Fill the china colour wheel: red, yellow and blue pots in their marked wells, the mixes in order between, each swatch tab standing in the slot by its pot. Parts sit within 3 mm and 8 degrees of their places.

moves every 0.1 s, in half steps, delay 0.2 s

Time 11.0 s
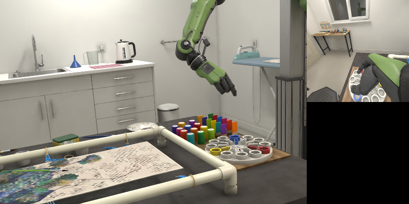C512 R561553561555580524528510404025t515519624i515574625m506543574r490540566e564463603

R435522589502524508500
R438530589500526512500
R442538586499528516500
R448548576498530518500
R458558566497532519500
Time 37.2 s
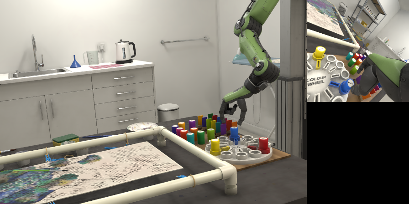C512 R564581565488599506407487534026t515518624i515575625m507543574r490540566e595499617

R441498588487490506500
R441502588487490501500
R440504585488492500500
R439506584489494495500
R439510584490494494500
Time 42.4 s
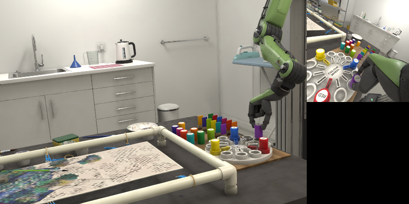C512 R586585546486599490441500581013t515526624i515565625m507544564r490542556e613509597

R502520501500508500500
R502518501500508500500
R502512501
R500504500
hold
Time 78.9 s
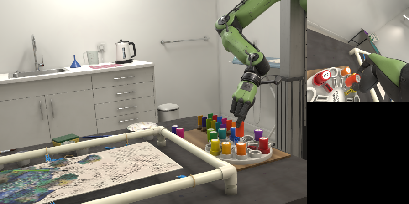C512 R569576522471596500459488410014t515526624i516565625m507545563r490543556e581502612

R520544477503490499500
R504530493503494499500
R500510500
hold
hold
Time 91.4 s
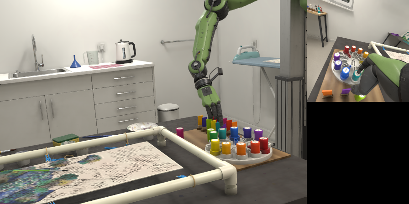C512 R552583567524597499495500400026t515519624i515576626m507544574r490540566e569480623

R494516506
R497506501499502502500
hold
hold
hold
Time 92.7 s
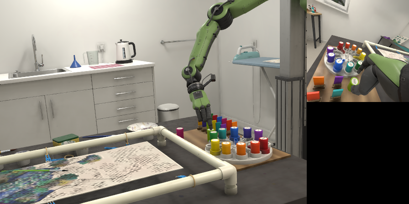C512 R547587570521597492491494401026t515519624i515576626m507544574r490540566e572486625

R502528501496506507500t500505500i500493500
R500522500497504505500t500504500i500495500
R500512500498502503500t500504500i500495500
Rt500505500i501494500
Rt500503499i501497499
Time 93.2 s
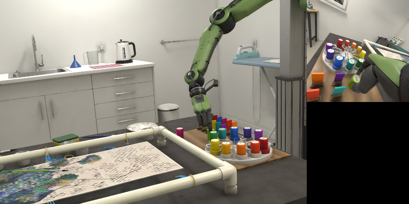C512 R548592570516598488487490401016t515525625i515567626m507544574r490540566e576492626

Rt500507498i501493498m500500498r500500499
R498488499505500496500t501512496i502488496m500500497r500500497
R495472497508502491500t501513497m500500497
R492456490513504487500t501513497i502487497m500500497r500500497
R491446485517506485500m500500497r500500497
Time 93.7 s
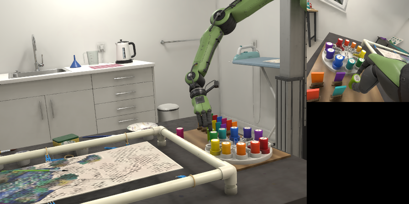C512 R547591570518598490487492401013t515526624i516565625m507544572r490540564e574488626

R487444468520510487500m500500497
R486446451521514490500m500500497r500500497
R487456435517522496500
R487466425511528502500i501488496m500500497r500501497
R490480427505532508500
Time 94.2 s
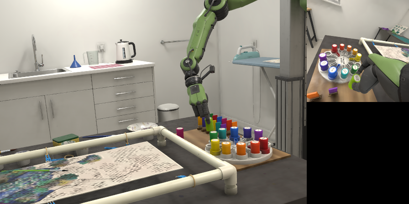C512 R545577562528596503478509403013t515526624i516565626m507544567r490540559e566472614

R495490435498532511500t502513497m500500497r500501498
R497498446492534512500
R498504456489532514500
R501510469487532513500m500501499r500502499
R502514478488532511500
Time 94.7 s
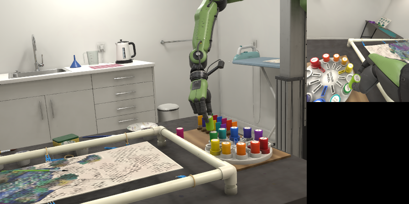C512 R542574545520598496450507414013t516526624i515565625m507544564r490542556e565469608

R503520485489534510500
R505524489489534510500
R506528494492534509500
R505528496496532507500
R503524499497526505500
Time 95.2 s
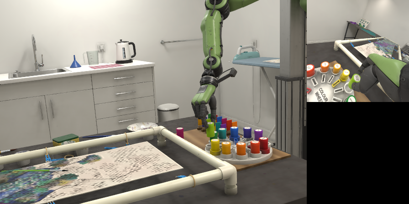C512 R542579540508598482427493432014t516526624i515565625m507545563r490544556e569482615

R503518499500518504500
R502510501501510503500
hold
R500498500
hold
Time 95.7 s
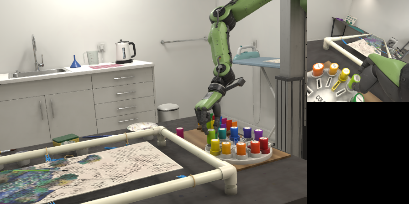C512 R543584540501598480416490447014t516526624i515565625m507545563r490544556e573490617

R500500500500498500500
R500504500500494500500
R499510502500492500500
R499514502500492500500
R500518500500494500500
R500520500
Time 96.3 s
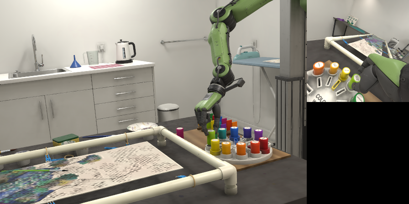C512 R543585540502598480418490443014t516526624i515565625m507545563r490544556e574491617

R501518498
R501512498
R500504500
hold
hold
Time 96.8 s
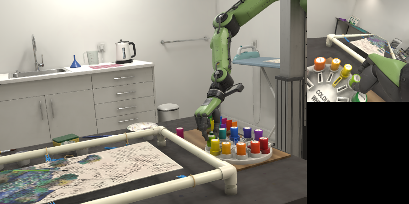C512 R543589540502598480419490442014t516526624i515565625m507545563r490544556e576496617

hold
hold
R500502500
hold
R500502500
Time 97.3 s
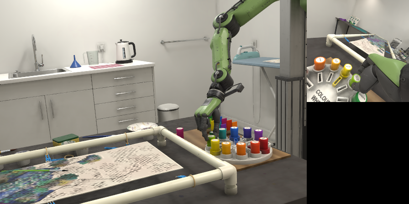C512 R543589540502598480419490442014t516526624i515565625m507545563r490544556e576496617

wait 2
Rt500506499i501494499
Rt499500500i500499500
Rt500498500i500501500
Rt500497500i500503500
Rt500496500i500504500
Rt500494500i500508500m500499503r500499502
Rm500499507r500499505
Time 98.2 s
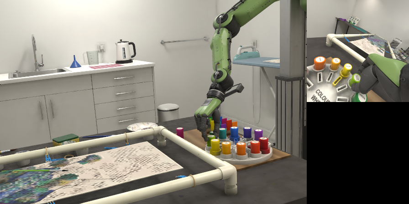C512 R542589540502598480419490442019t516523624i515568626m507545563r490544556e577496617

Rt499497500m500498507r500499505
Rm499500506r500499505
Rm499500504r500499505
Rm500500503r500499504
R500498500m500500502r500499503
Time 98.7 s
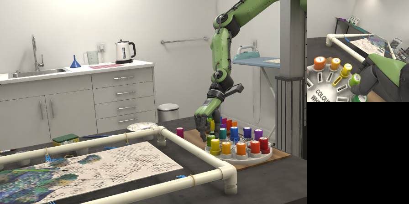C512 R542589540502598480419490442026t515518624i515575625m506544572r490542563e577496617

R502496501
R502496501
R501490503500498500500
R497476505499492497500
R484468525502486494500
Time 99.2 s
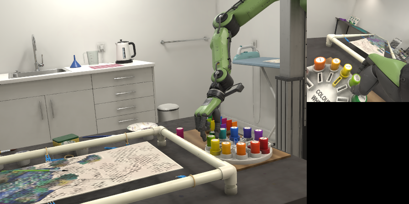C512 R543588540502598480420490441026t515518624i515575625m506543574r490541566e576495617

R465472554508486491500
R452482578512488489500
R445492589513490487500t499499500
R443496592512492489500
R442498594511494490500
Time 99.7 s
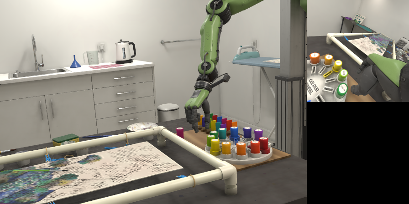C512 R534583554512598488426501433026t515518624i515575625m506544574r490541566e568479617

R445500593507496493500
R447506590
R458516576499502502500
R474524552495506504500
R489522528
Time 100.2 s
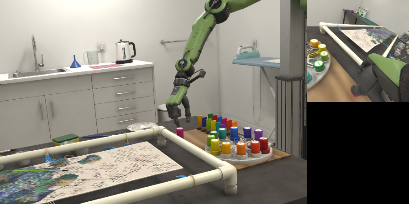C512 R520584578517598493428508431026t515518624i515575625m506544574r490541566e570481623

R498512511
hold
hold
hold
R502512501498500503500t500505500i500495500
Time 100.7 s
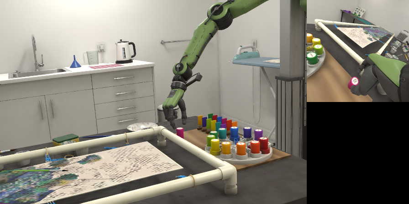C512 R519587581516598490427505432026t515518624i515575625m506544574r490541566e572486624

R503524502496500507500
R505528503496498507500i500495500
R502520501497498505500t500504500i500495500
R502512501t500504500i500495500
Rt500504500i500495500
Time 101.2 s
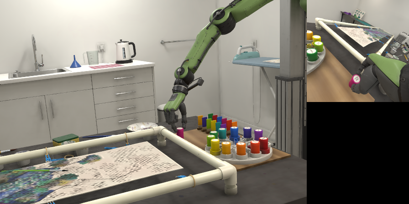C512 R519592582512599488427501431018t515523624i515569626m506543574r490541566e575492624

Rt500504500i500494500
R500496500t500502499i500496499
R498478499502494497500t500507498i501492497m500500499r500500499
R499458494503488492500t501512497i502488496m500500497r500500497
R507438481507484485500t501513497
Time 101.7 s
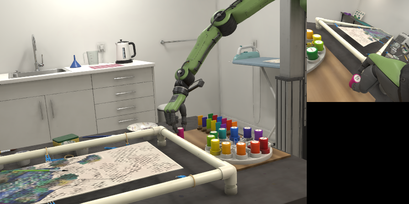C512 R519591582513598489428501430014t515525624i515565625m506544574r490541566e575491624

R526430464510480480500t501513497m500500497r500500497
R551442447511478479500i501489497m500500497r500500497
R570462436511480479500m500500497
R582476429512484482500m500500497r500500497
R584484428510488485500
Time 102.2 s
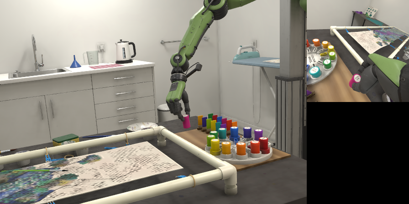C512 R528577572530596500443518420013t515526624i516565625m506544569r490541561e566472617

R584488428506490490500m500500497r500501497
R584492428503492495500
R584496428502496501500m500500497r500501498
R584496433497498508500
R582498443492502512500
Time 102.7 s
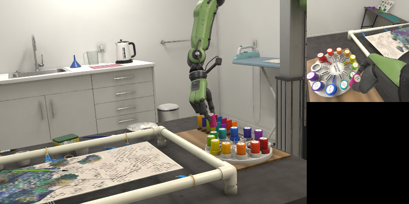C512 R551574553536593508451526417013t515526624i515565625m506544565r490542557e564462603

R576498456488506511500m500501499r500501499
R569500471485508512500
R564500482485512512500
R562502488484516511500
R561506487484520511500
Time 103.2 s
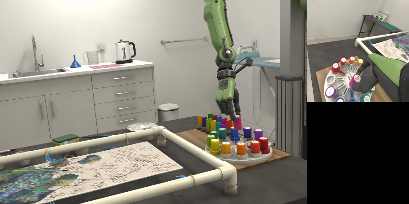C512 R570574542526597497444513418013t515526624i515565625m506545563r490543556e564464604

R561510482484522511500
R563514476489526510500
R555526474495528508500
R542536472501528506500
R523536479507524504500
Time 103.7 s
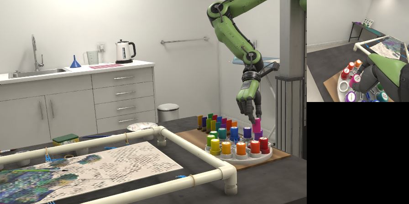C512 R585577537514597482427498431013t515526624i515565625m506545563r490543556e575492622

R509528489509518504500
R502516497
R500506500
R499500502500500500500
hold
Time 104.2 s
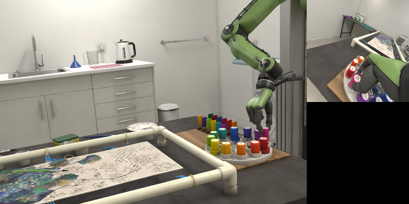C512 R588584534510598486419500441013t515526624i515565625m506545563r490543556e586507622

hold
R500504500500504500500
R502510501503508499500
R502516501
R500518500503500499500
R498520499500494500500
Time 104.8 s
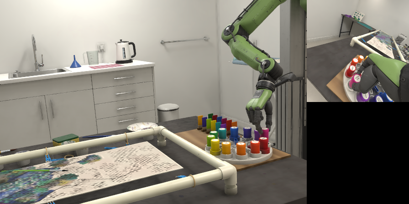C512 R588585534510599487417501444013t515526624i515565625m506545563r490543556e588509621

R498520499500492500500
R499512502500494500500
hold
hold
hold
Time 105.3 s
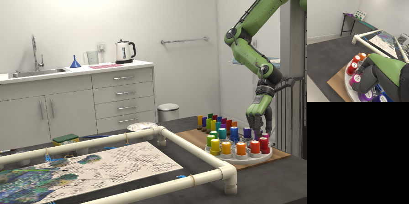C512 R588589534511599488419501441013t515526624i515565625m506545563r490543556e589510621

Rt501506499i501494499
R500500500t499500500i500500501
Rt500498500i500501500
Rt500497500i500502500
Rt500496500i500503499
Rt500494500i500507500m500499503r500499502
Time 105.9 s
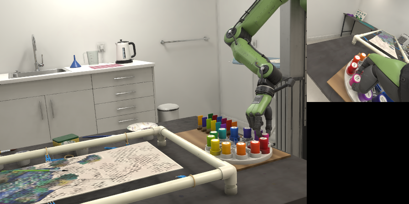C512 R588589534511599488419501441016t515524624i515567626m506545563r490543556e589510621

Rt500496500i500507500m500499506r500499505
Rm500500506r500499506
Rt500499500m500500506r500499506
Rm500500505r500499505
Rm500500504r500499504
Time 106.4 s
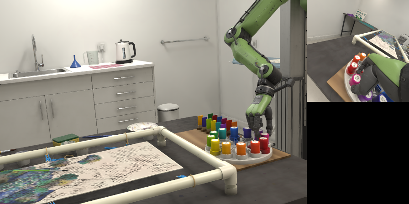C512 R588589534511599488419501441025t515519624i515575625m506544569r490541561e589510621

hold
R502498501
R502496501m500500501
R502494501
R500490500
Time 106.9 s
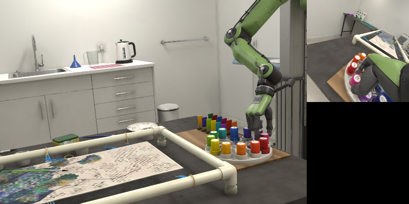C512 R588589534511599488419501441026t515519624i515575625m506544574r490540566e589510621

R500484500499500502500
R500478500
R500480500499500502500
hold
hold
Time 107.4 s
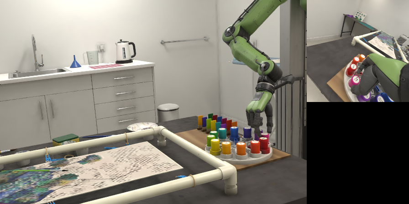C512 R588585534510599487419500441026t515519624i515575625m506544574r490540566e586507622

hold
R496498509498492499500t500508500i500492500
R493498519497482501500t500512500i500488500
R489496528497472501500t500511500i500488500
R488496533500468500500t500502499i500497499
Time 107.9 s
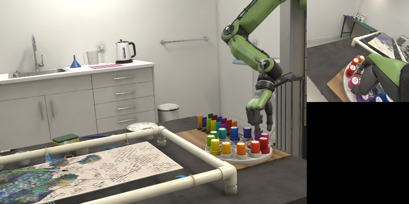C512 R587584535510599486422499438019t515523624i515571626m506544574r490540566e584504623

R487496535501464498500t501506498i501493498m500500498r500500498
R487496535502462497500t500503500i500498500m499500500r500500501
R487496535505464496500t500501501r500500501
R489498536507464497500t499498501i499503501m500500501r500500501
R488498537508464495500t500503499i500496499m501500500r500500499
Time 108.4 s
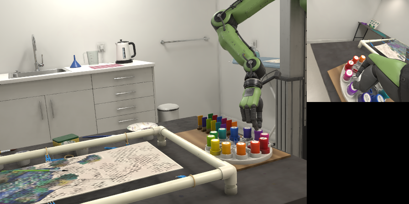C512 R584583544515598491444501417004t516532624i516560625m506544574r490540566e573488624

R488498537508464495500t500501500i500499500r500500499
R486500536508464495500t500503499i500496499
R486500536506464494500t500507498i501494498m500500497r500500498
R484500540506464494500t500499501i500502501m499500500r500500501
R483500544504464493500i499504501
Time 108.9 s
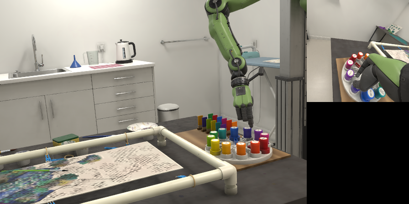C512 R581583554519598503474508404002t515534623i516558625m507544574r490540565e567476620

R481500547503464492500
R482500550502464494500m500500501
R481500555499464494500
R481498559496464495500
R479498562492464495500
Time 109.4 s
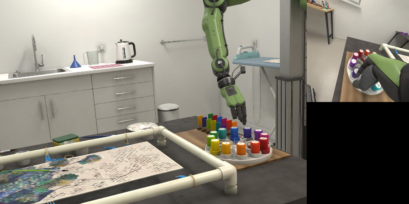C512 R576583566522597512507511401005t515532625i516560625m506544574r490540566e566471619

R479500565488466497500
R480500564486468500500
R484500561483470501500
R490500541484478502500
R496500521487486501500
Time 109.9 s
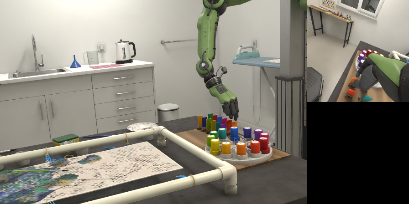C512 R571583582521597509538500407005t515532625i516560625m506544574r490540566e567473626

R500500504493492500500
hold
hold
hold
R503512502500504504500t500506500i501496501
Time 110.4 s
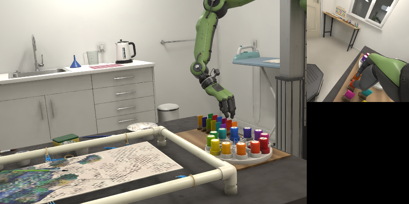C512 R570583586519598503546493412005t515532625i516560625m506544574r490540566e568474628

R506526502496506509500
R506528502494508510500t500506500i501494500
R502520501496506507500t500506500i501493499
R500512500t499505499i500494499
R500504500501500503500t500504498i500495498m500500499r500500499
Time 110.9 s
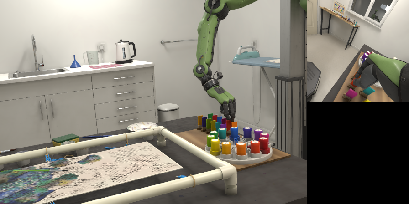C512 R571588587514599499543493410000t515538625i517556626m506544574r490540566e571478632

Rt501506497i501493497m500500497r500500497
R500498500500500500500
R497488498503502492500t501509498i501492498m500500497r500500497
R492472495507502485500m500500497r500500497
R485456490514502478500
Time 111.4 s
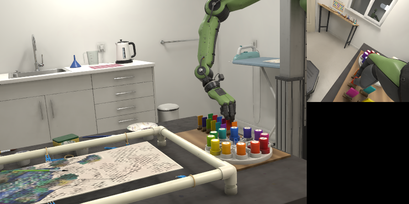C512 R571589587513599499542494410000t515539624i516554625m506544572r490540564e570478631

R480446487517506473500m500500497r500500497
R481444478523510472500
R485448469525514476500m500500497r500501498
R487458446525520483500
R491468425525526490500
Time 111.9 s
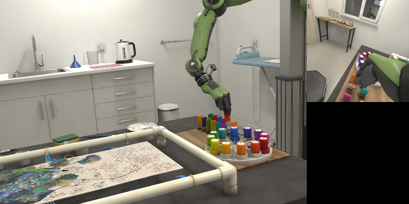C512 R567576583534593512536499407000t515540625i516554626m506544567r490540559e566470620

R495480411524530499500
R499488409523530505500
R502494411517532511500
R506498413515534514500
R509500416508534517500
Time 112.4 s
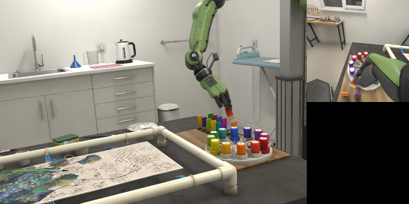C512 R565570563542588523513519403000t515540625i516554626m506544566r490541559e564463605

R513500418501534520500
R514500426494532520500
R514500438490532520500
R511500450488532518500
R508498462485532519500
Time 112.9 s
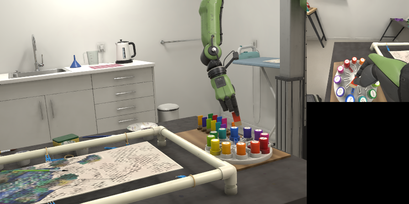C512 R568570542533593514480521404000t515540625i516554626m506544566r490541559e564459596

R508498472484532518500
R509500479483532515500
R507502485484534514500
R505502489484534514500
R505504489485536512500
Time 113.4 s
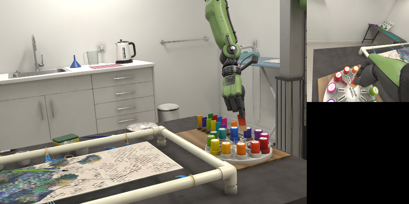C512 R570570533520598493451504413000t515540625i516554626m506544566r490541559e565466604

R506506487486536510500
R506508483490536508500
R507512478493538507500
R506518475497540505500
R504524479502538504500
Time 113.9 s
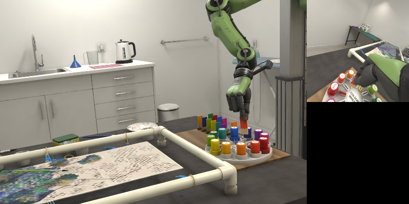C512 R570571529506597478426490434000t515540625i516554626m506544566r490541559e571487615

R502528482508536503500
R501530487512534500500
R501526491512528500500
R500516493512520500500
R499508497
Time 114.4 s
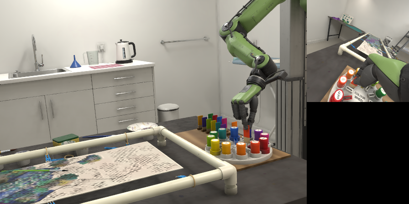C512 R571579524497599483408491461000t515540625i516554626m506544566r490541559e586508611

hold
R499500502500500500500
hold
hold
R497504501498500499500
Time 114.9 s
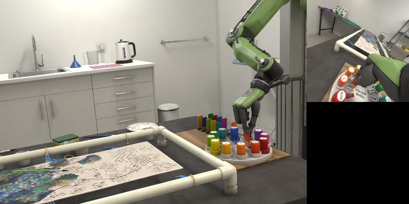C512 R571580524496599487406492467000t515540625i516554626m506544566r490541559e588510609

R496508502
R496514502499500497500
R499514502
R500510500
hold
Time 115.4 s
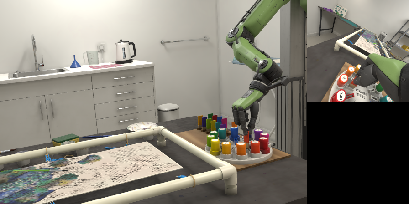C512 R570582524497599487406493467000t515540625i516554626m506544566r490541559e589511609

hold
hold
R500502500t502512496i502487495r500501500
R500506500t503519492i504480491r500501499
R501510498501500498500t503521491i504479490m500501498r500501498
R501514498i504479491
